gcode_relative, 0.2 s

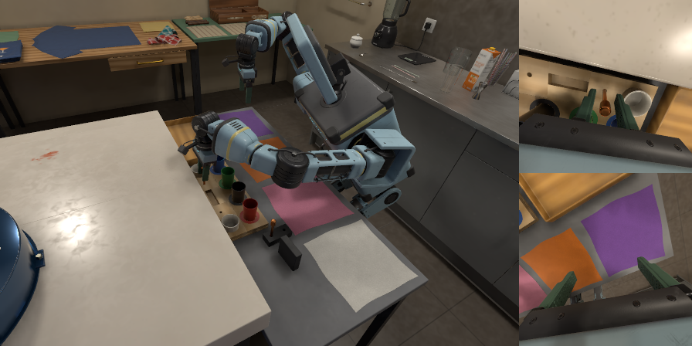R 419 -271 1007, 0 0 -100, 0 -100 0, 110. L 651 69 873, 10 3 -99, 23 -97 0, 34. Base. Camera 726 918 1604, -25 -72 -65, -96 27 7

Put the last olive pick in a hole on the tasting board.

G4 P0
